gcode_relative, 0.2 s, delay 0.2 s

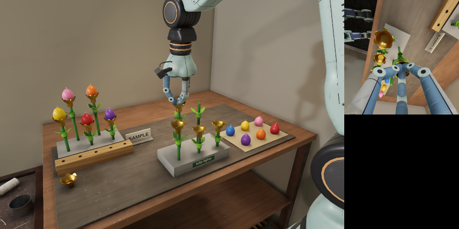R 404 -95 213, 8 -5 -100, 87 -49 9, 0, tips 0 -5 146, 5 4 146, -6 4 147. Base. Camera 31 407 452, 57 -71 -41, -79 -62 -2

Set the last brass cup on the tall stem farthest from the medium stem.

G91 G1 X0.2 Y0.0 Z9.7 A0.0 B0.0 C0.0 S6.0
